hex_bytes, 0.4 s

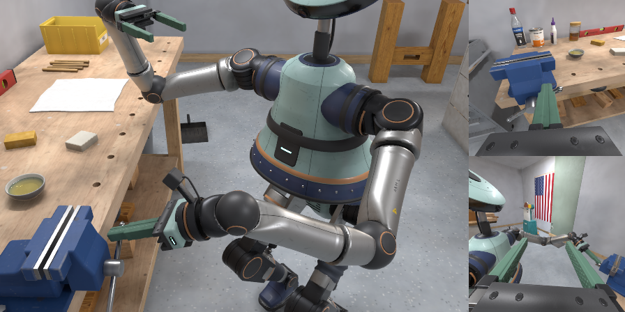R -153 255 883, 72 7 -69, -70 5 -72, 80. L -204 492 497, -92 36 17, 18 0 98, 0. Camera 1461, 0 55 83, 100 0 0

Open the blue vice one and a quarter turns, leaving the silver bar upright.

80080080080080080000055C85E90E7E66D4822FFF
